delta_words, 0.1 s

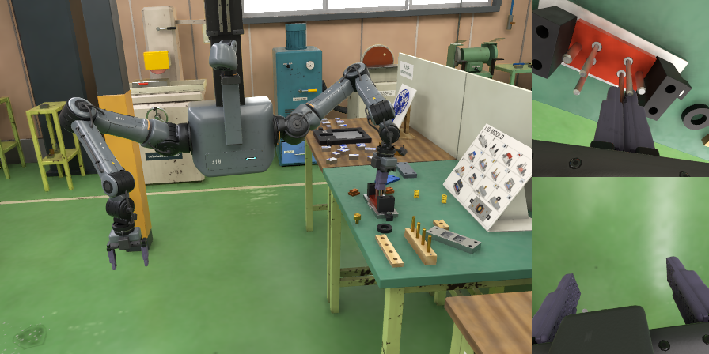R -491 792 1296, 0 100 0, -99 0 -15, 94. L 401 658 1554, -12 99 -4, 32 0 -95, 5. Base. Camera 1574, -2 36 93, 100 4 0

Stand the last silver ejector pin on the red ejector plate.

L down 1 tipaway 0 open 11
